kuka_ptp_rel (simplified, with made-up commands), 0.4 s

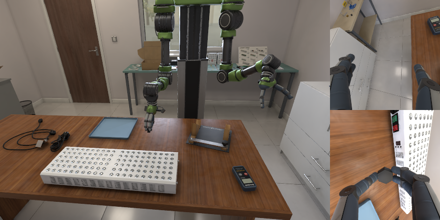R joints 13 0 102 -1 -108 0, 516 -326 126, 54 -15 -83, 81 -17 56, 27, tips 0 -22 145, 12 22 147, -12 22 147. L joints 34 -3 125 37 -106 49, 492 400 274, 64 28 -72, -3 -92 -38, 126, tips 0 75 145, 12 -74 147, -12 -74 147. Torso joints 697. Base. Camera 1424 -205 704, -89 -2 -45, -1 100 -3

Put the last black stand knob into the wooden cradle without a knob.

R: PTP_REL {A1 -6.33, A2 1.93, A3 -2.22, A4 19.14, A5 -0.09, A6 31.60}
R: GRIP(12.0)
